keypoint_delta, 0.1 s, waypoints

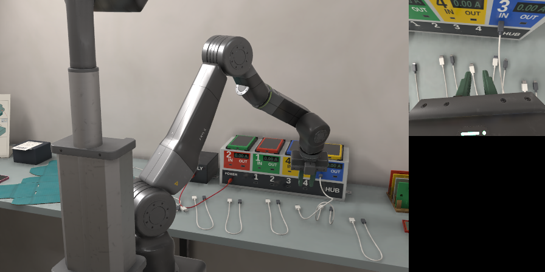R 340 535 1367, 5 91 41, 99 0 -13, 23. Base. Camera 641, 0 27 96, 100 -1 0

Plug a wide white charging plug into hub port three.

R487542491494500498494500502 B500500500
